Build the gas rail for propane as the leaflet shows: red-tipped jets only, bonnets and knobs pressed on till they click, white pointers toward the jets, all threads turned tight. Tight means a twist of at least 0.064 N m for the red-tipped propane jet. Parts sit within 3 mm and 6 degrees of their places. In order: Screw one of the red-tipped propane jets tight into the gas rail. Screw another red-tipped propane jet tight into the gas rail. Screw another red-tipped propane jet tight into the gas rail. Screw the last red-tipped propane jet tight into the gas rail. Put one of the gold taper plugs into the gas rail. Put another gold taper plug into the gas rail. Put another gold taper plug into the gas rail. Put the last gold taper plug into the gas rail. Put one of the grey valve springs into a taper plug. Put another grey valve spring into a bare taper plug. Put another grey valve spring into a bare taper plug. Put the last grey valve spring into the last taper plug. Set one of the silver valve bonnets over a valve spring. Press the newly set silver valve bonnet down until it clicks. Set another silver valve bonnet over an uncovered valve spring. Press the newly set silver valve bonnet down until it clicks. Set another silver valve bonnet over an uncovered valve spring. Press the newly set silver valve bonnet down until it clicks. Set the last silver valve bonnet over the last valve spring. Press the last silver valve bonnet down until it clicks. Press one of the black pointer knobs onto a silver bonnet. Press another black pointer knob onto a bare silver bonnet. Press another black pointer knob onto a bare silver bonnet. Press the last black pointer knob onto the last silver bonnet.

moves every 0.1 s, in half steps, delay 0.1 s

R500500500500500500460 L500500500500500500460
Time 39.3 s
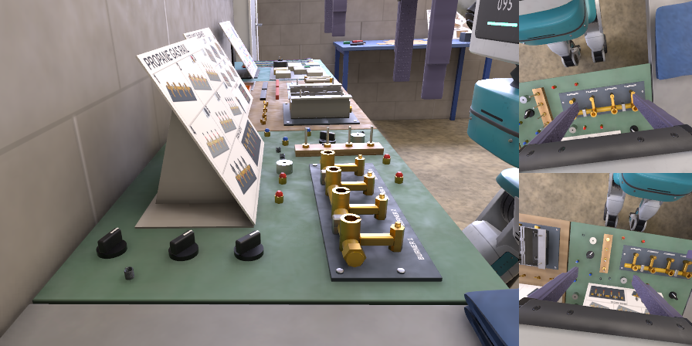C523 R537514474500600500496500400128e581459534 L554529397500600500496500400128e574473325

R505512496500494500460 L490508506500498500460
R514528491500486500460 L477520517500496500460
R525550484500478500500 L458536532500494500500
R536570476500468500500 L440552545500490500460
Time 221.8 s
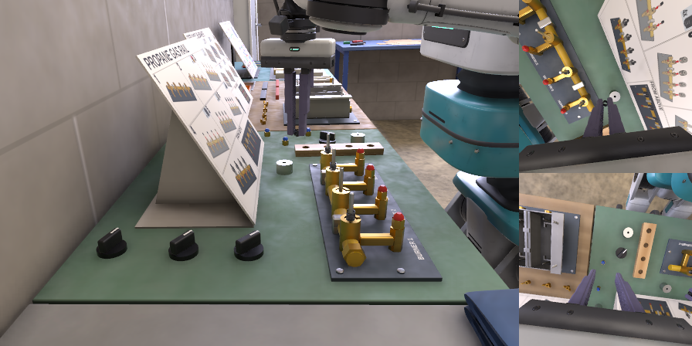C523 R528546508501600500496500400046e576487565 L516557438499600501405499532011e523496366

L536482378497502496500
L534484378497502496500
L533484379
L530484394498502499500
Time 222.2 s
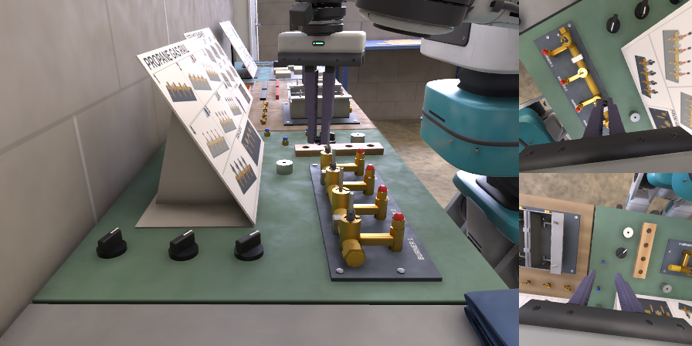C523 R528546508501600500495500400046e576487565 L524552408499600501406499533011e535495334

L525486411498504499500e560498423
L519492435
L513496459
L506498480
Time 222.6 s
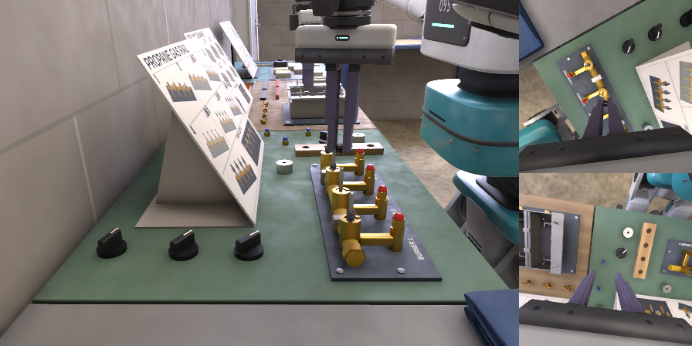C523 R528546508501600500495500400046e576487565 L528550393499600501406499535011e545495320

hold
hold
hold
hold
L498508499
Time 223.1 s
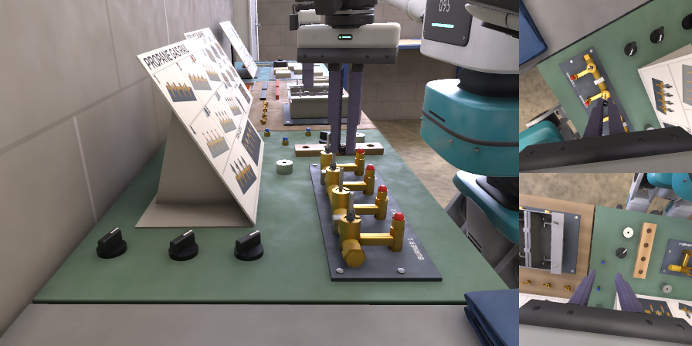C523 R528546508501600500495500400046e576487565 L528550392500600500406500535011e545495320

L498516499
L501518498
L501518498
L500518500
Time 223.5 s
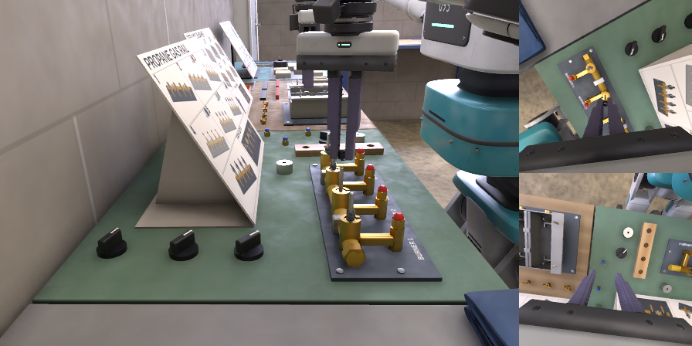C523 R528546508501600500495500400046e576487565 L528553392500600500406500535011e546497320

L500516500
L500514500
L500512500
L500516500
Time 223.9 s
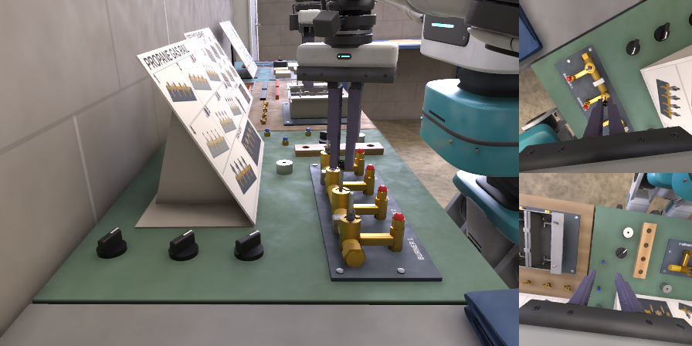C523 R528546508501600500495500400046e576487565 L528556392500600500406500535011e546498319

L500520500
L500524500
L500526500
L500524500
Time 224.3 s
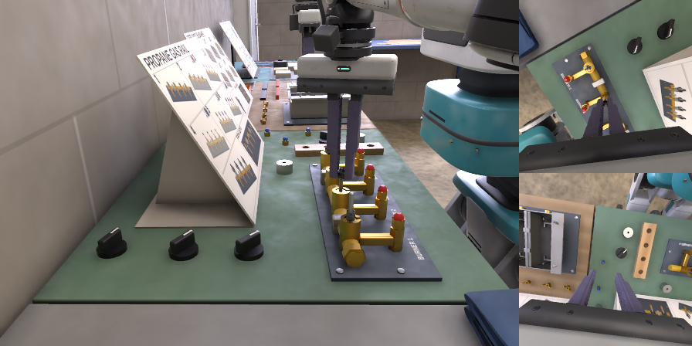C523 R528546508501600500495500400046e576487565 L528562392500600500406500535011e546501319

L500520500
L500512500
L500506500
hold
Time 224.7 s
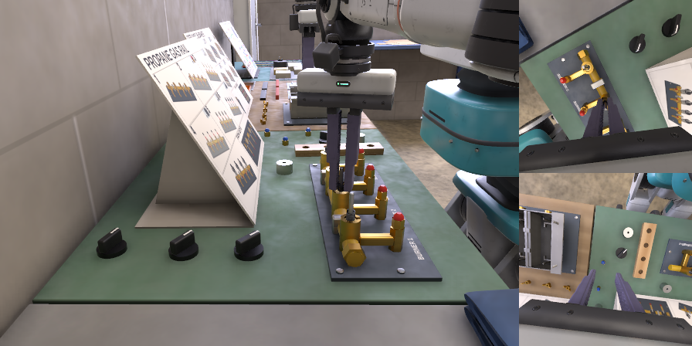C523 R528546508501600500495500400046e576487565 L528565392500600500406500535011e546503319

L500502500
hold
hold
L500502500500500500510
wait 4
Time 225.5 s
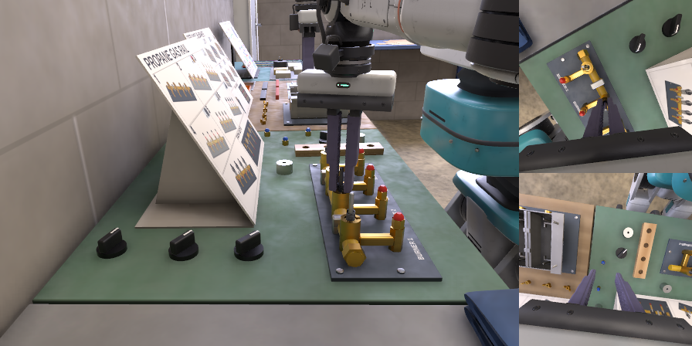C523 R528546508501600500495500400046e576487565 L528565392500600500406500535019e546503319

hold
R489506499500506500500 L500488500
R470514500500520500500 L500470500
R448524504500540500500 L491452500
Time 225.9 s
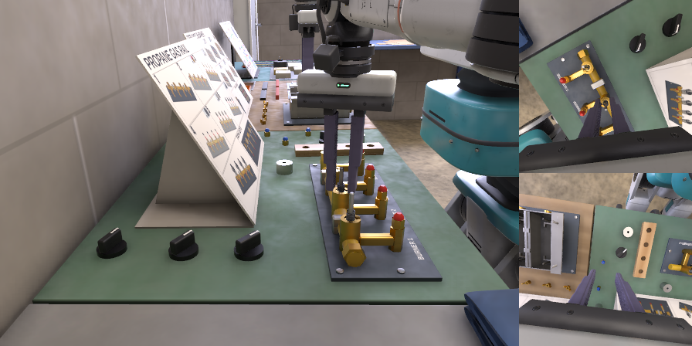C523 R527546508500600500494500400046e575487565 L528565392500600500406500535021e546502319

R425536505500556500500 L477436497e497468505
R408544503500568500500 L454438493499500497526e492468511
R398548504501576503500 L426452490e487476516
R393550504501578503500 L414468488500500500500e482490520
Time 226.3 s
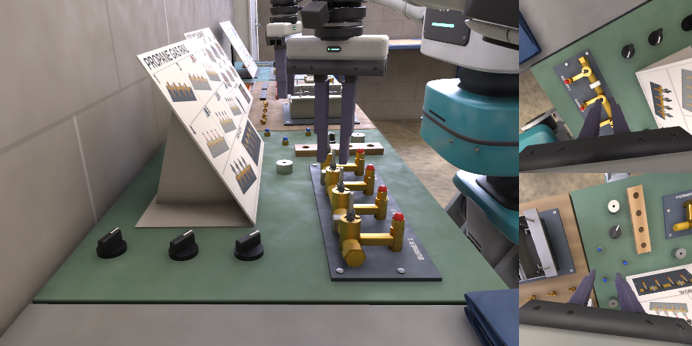C523 R508555509501600500448501414046e562487558 L521551391501600500406501535021e544495322

R393550504501578503500 L420476489e482494520
R400546505501574503500 L437484491
R413540505501566503500 L458490493
R433532502501550503500 L477494497
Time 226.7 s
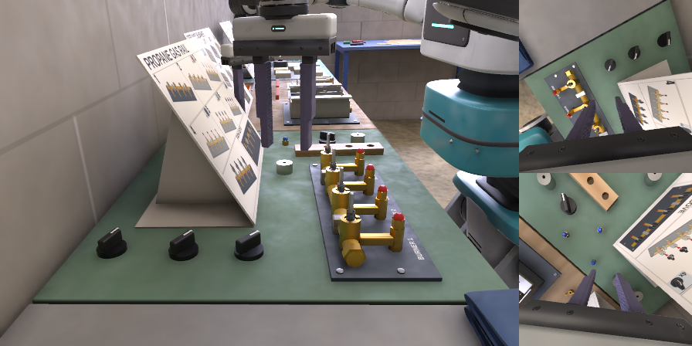C523 R488564510502600500413501451046e551489549 L506546389501600500406501535047e541495325

R454520500501534503500
R474510502501520503500 L498500499
R488504501 L500500500
hold
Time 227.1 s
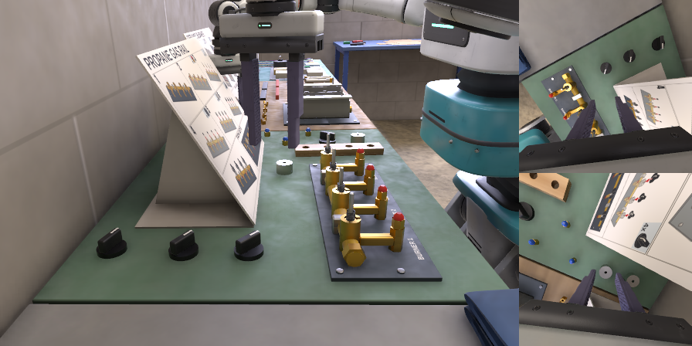C523 R477569511501600500402501478046e544492542 L503546389500600500406500535047e540494326

hold
hold
hold
R503518499499500502500
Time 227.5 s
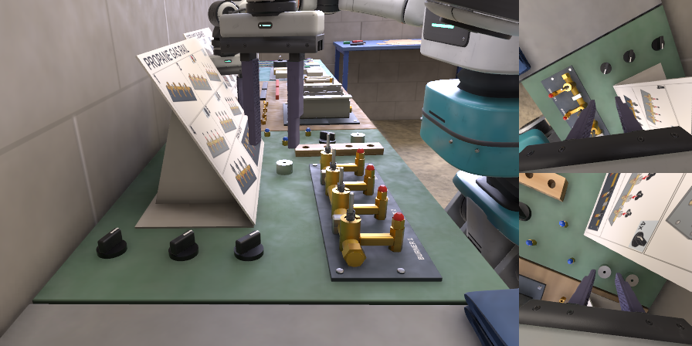C523 R477570511501600500402501478046e544492542 L503546389500600500406500535047e540494326

R505534498
R505534498e501508503
R502522496e502502501
R501510498e500502500
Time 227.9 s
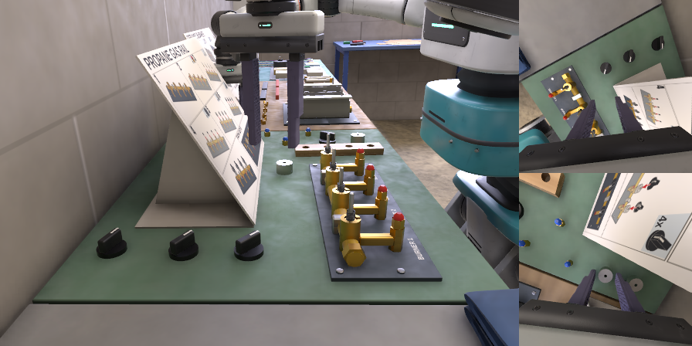C523 R478576511500600500402500478046e545494543 L503546389500600500406500535047e540494326

Re500502500
hold
R500500500500500500460
R500500500500500500460
R500500500500500500460
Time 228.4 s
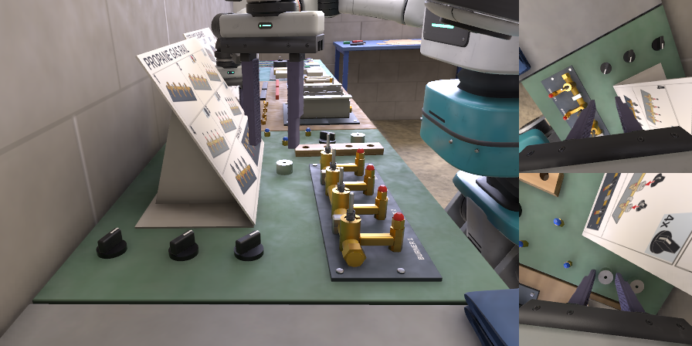C523 R478576511500600500402500478046e545494543 L503546389500600500406500535047e540494326

R500500500500500500466
hold
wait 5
R504480500
R514462499
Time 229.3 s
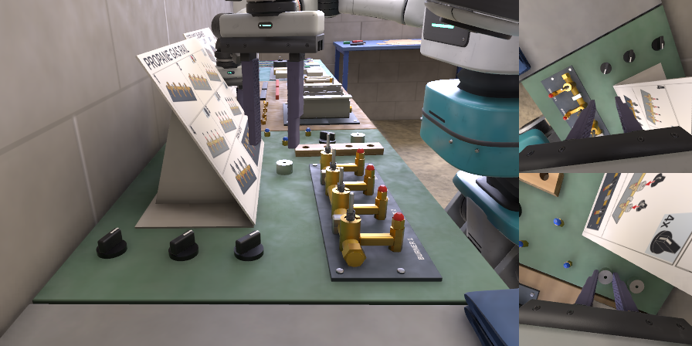C523 R478576511500600500402500478033e545494543 L503546389500600500406500535047e540494326

R544460499
R577470496498498499500
R595478483498498499500
R598484466e541482533
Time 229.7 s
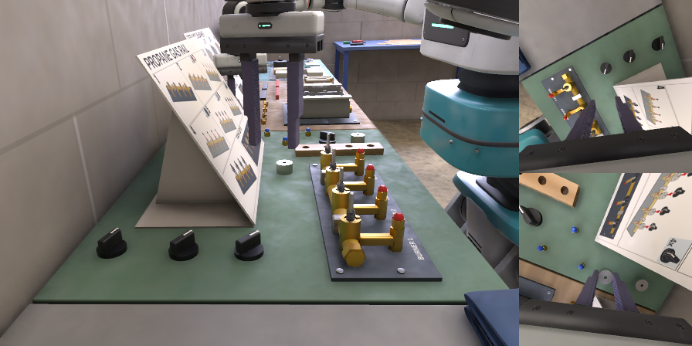C523 R488569510499600500403499477033e551490550 L503546389500600500406500535047e540494326

R584482441501498498500
R567478418
R553474406499498497500
R546472402
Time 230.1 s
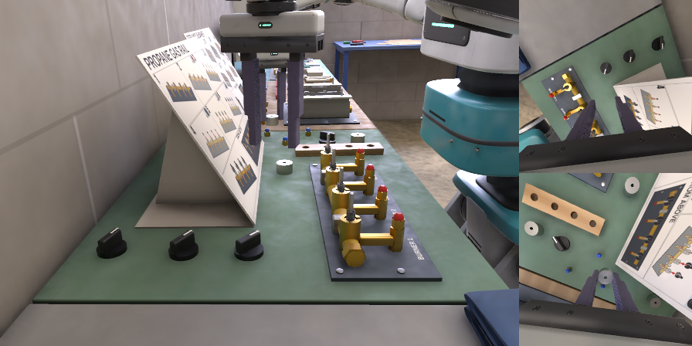C523 R507564495499600500403499476033e554485551 L503546389500600500406500535047e540494326

R542470400498498499500e466468450
R542470400e465464443
R542470400498498499500e463470437
R541472402e466470432
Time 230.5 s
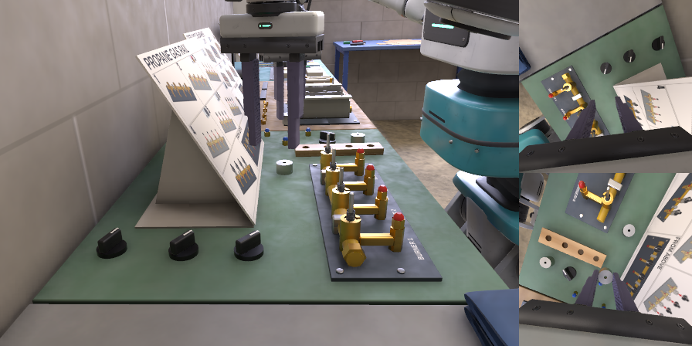C523 R515558475499600500403499475033e548480542 L503546389500600500406500535047e540494326

R541472402498498499500
R540470404498496499500
R536474412
R530480428
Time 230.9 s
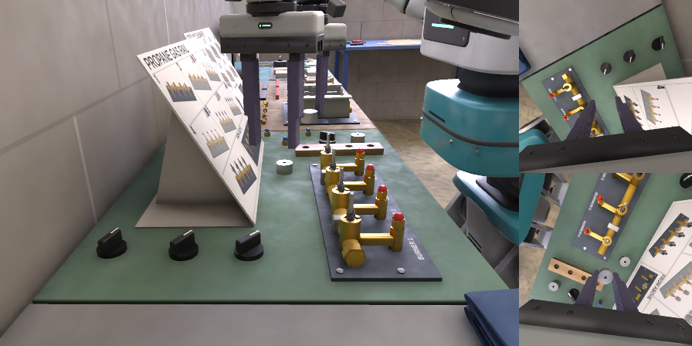C523 R524551453500600500404500473033e541473526 L503546389500600500406500535047e540494326

R521484448
R513490468
R506496485
hold
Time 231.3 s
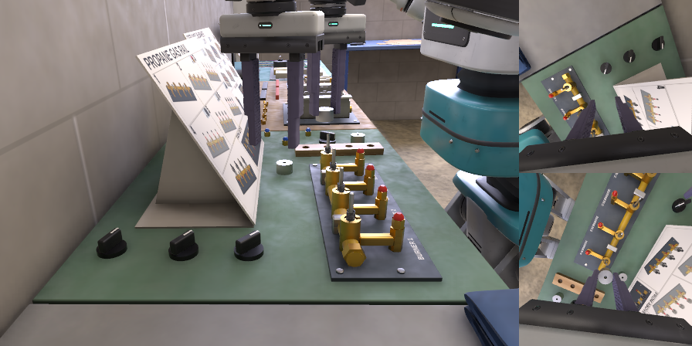C523 R529548441500600500404500473033e538470515 L503546389500600500406500535047e540494326

hold
hold
hold
R503510490
R504520480503498499500
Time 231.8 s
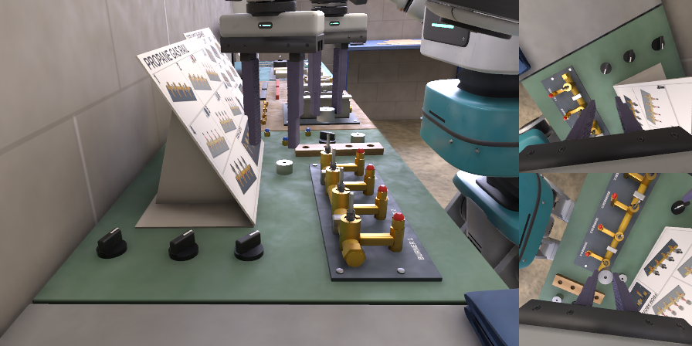C523 R529548440500600499404500473033e538470515 L503546389500600500406500535047e540494326

R503522481
R504520488
R503524495e497502494
R501528498
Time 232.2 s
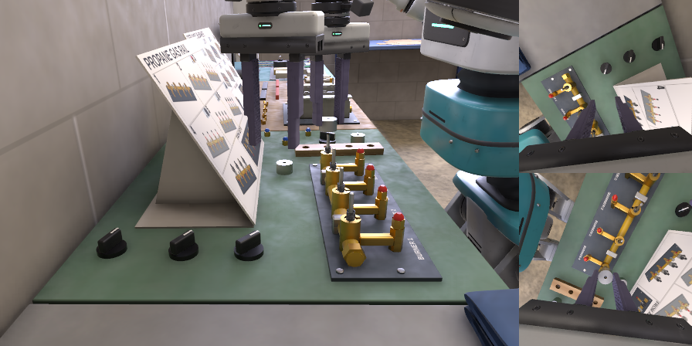C523 R530552437500600501404500472033e536472510 L503546389500600500406500535047e540494326

R500524500
R499518502
R500514500
R500514500
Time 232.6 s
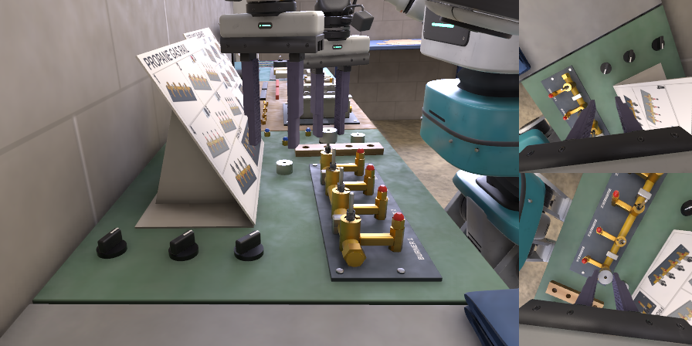C523 R530557437500600500404500472033e535473510 L503546389500600500406500535047e540494326

R500514500
R500516500
R500514500
R500510500
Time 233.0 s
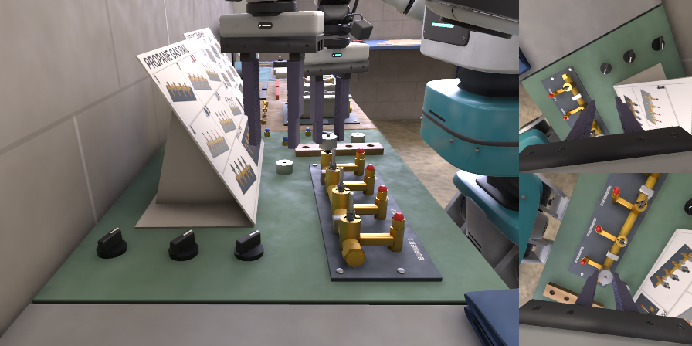C523 R530561437500600501404500472033e534475509 L503546389500600500406500535047e540494326

R500506500
hold
hold
hold
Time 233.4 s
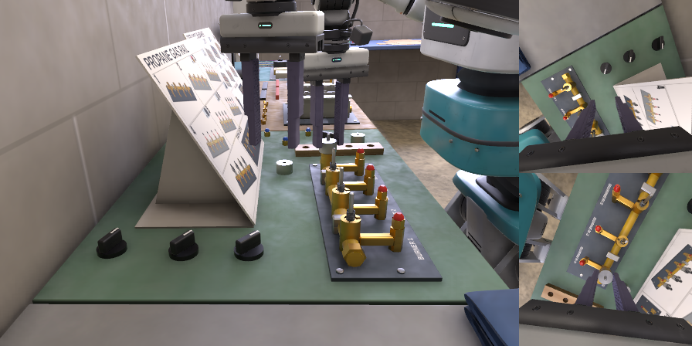C523 R530562437500600500404500472033e534475509 L503546389500600500406500535047e540494326

R500504500
R500510500
R500510500
R500506500500500500510
R500502500500500500509
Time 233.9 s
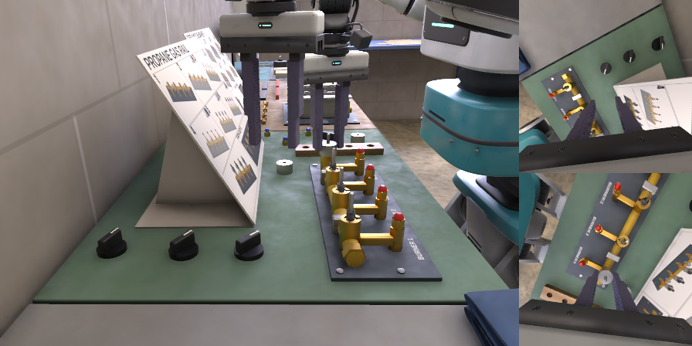C523 R530564437500600501404500472033e534476509 L503546389500600500406500535047e540494326

hold
hold
hold
hold
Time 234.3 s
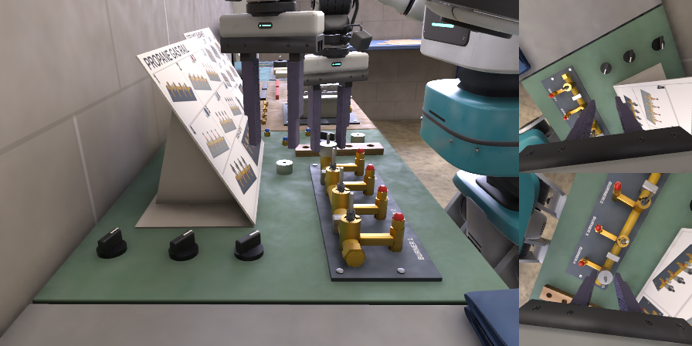C523 R530564437500600501404500472042e534476509 L503546389500600500406500535047e540494326

R500498500
R500484500
R500472500
R500480500
hold
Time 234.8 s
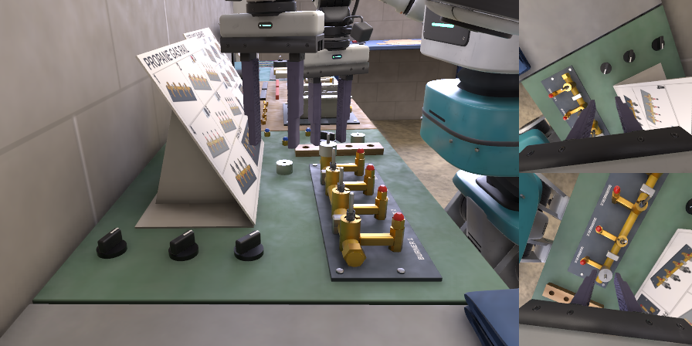C523 R530560437500600500404500472042e534475509 L503546389500600500406500535047e540494326

hold
R500500500500500500471
hold
hold
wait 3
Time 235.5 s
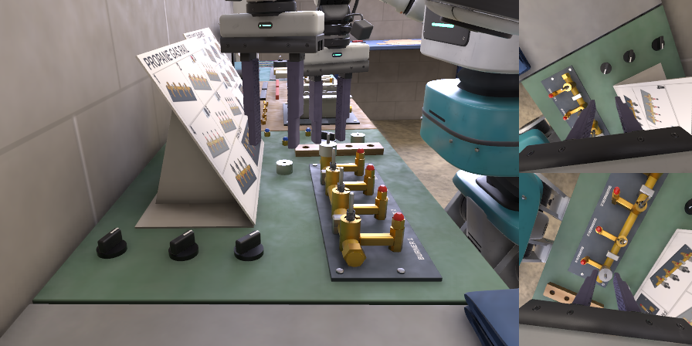C523 R530560437500600501404500472027e535475509 L503546389500600500406500535047e540494326

R500502500
R500506500
R500510500
R500512500
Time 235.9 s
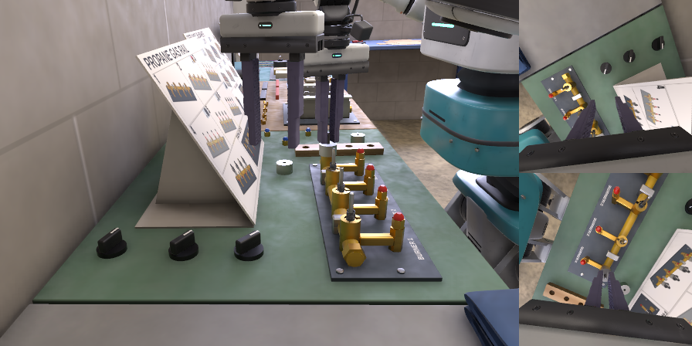C523 R530561437500600501404500472013e534475509 L503546389500600500406500535047e540494326

R500512500
R500516500
R500522500
R500524500
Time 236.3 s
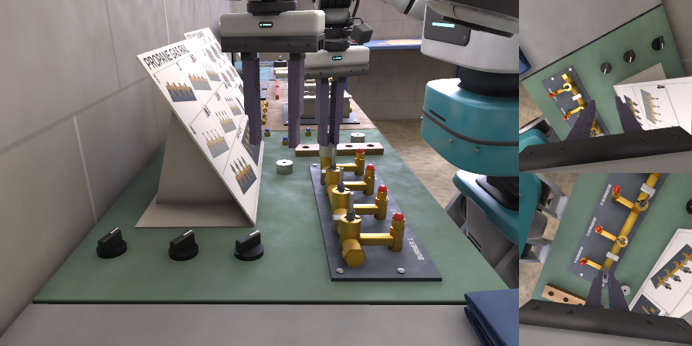C523 R530562437500600500404500472013e534475509 L503545389500600500406500535047e540494326

R500526500
hold
hold
R500512500
R500498500
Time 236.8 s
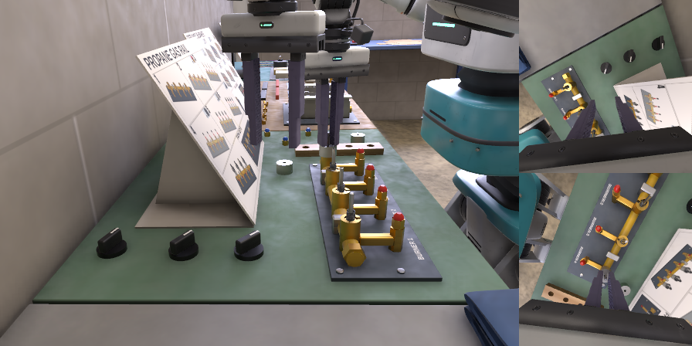C523 R530562437500600501404500472013e534476509 L503546389500600500406500535047e540494326

R500478500
R499460506499506502500
R492476536500536500500e519474533
R484502571502566501500 L501502503500498500500
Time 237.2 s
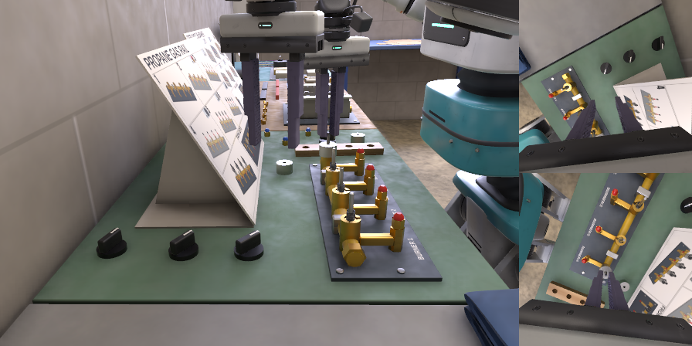C523 R530557438500600500403500477013e535474510 L503545389500600500406500535047e540494326

R482514593503584499500 L505506521497484501500
R481516599503592499534 L511512542495468502500
R480518601503596499500 L519520569490450501500
R480520601503596499500e540498569 L525528588488436501500
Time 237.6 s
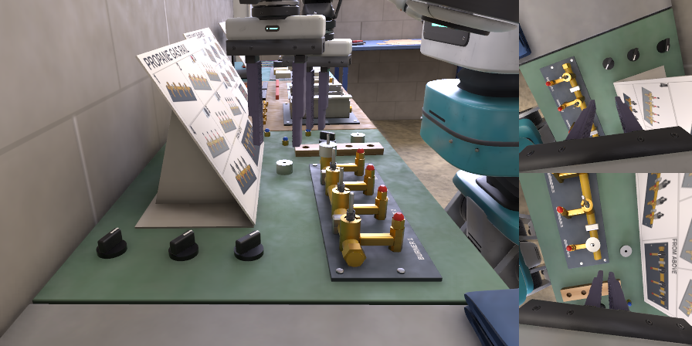C523 R526560459501600502409500542013e542471526 L505547395500600497402500517047e538494329

R480518601504594497500 L529532602488426498500
R481518599504594497500 L531532607488420496500e453492609
R480518601504594497500 L532534610488418496500e462496613
R477518601504594497500e545528565 L532534610489418494500e471506614
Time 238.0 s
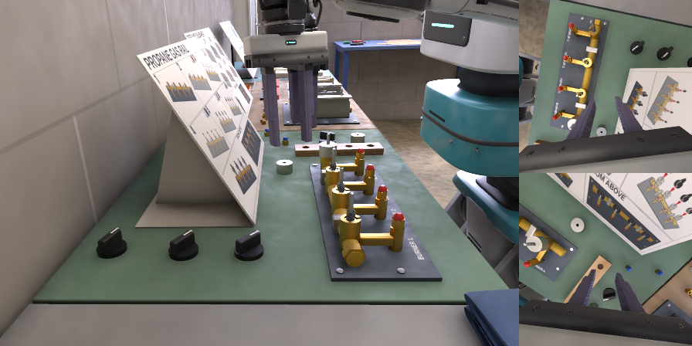C523 R522564481504600501461501592047e551472541 L511554418506599488408501461047e527492350

R467518596501594498500e538540559 L534534609490418493500e481514608
R455518587501594498500e529548547 L536532610491418491500e490518599
R434512571502594496500e507536520 L542526607495418488500e494520583
R416508550501594498500e483516493 L549520603497418489500e501520569
